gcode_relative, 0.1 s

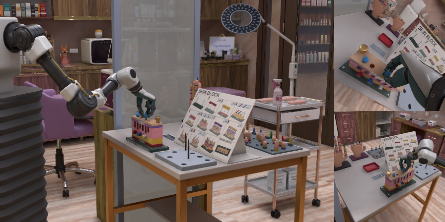R 470 -462 155, 0 0 -100, 85 -53 0, 10, tips 15 33 124, 24 56 125, 6 59 125, -10 43 56, -22 41 51. Base. Camera -1438 -1453 588, 89 41 -19, 42 -91 0

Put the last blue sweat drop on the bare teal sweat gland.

G91 G1 X0.0 Y0.0 Z0.0 A0.0 B0.0 C0.0 S0.0
